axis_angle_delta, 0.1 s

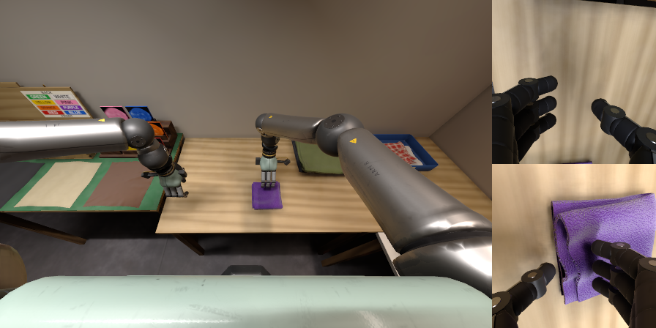R 555 -100 804, -32 0 -95, -95 0 32, 39, tips 0 -29 145, 23 27 146, 0 27 147, -23 27 147. L 469 264 903, 14 0 -99, 99 -1 14, 36, tips 0 28 145, 23 -26 147, 0 -26 146, -23 -26 147. Base. Head 0 52. Camera 131 2 1489, 61 0 -79, 0 -100 0

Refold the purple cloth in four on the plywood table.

right position: 0.6 0.0 0.1; rotation: -0.02 -1.00 0.00 1.4; gripper: 3.9; thumb: 0.0 0.0 0.0; index: 0.0 0.1 0.0; middle: 0.0 0.0 0.0; ring: 0.0 0.0 0.0
left position: 0.0 0.0 0.0; gripper: 3.6; thumb: 0.0 0.0 0.0; index: 0.0 0.0 0.0; middle: 0.0 -0.1 0.0; ring: 0.0 0.0 0.0
base: 0.0 0.0 0.0
